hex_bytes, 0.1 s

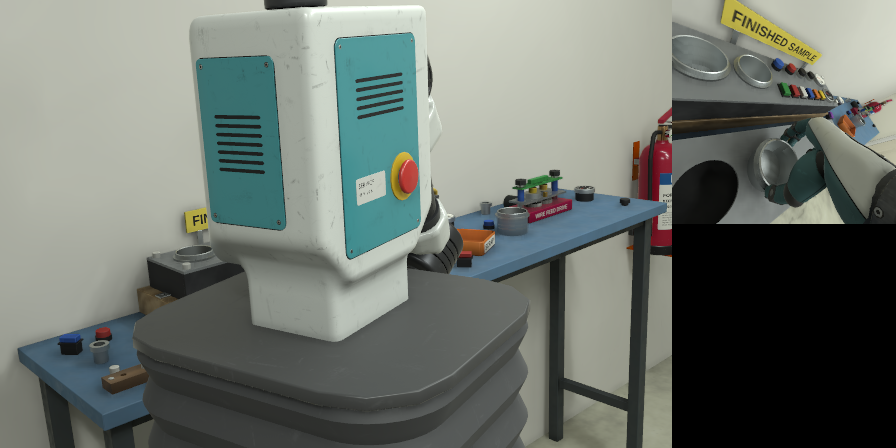R -117 424 1403, 3 100 0, 9 0 100, 68, tips 15 6 124, 23 89 125, 6 89 125, -10 43 56, -22 42 51. Base. Camera 535, -1 24 97, 100 6 0

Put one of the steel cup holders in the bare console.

8027FE81980081380572A800800800800800800800800800800800800800800800800800800
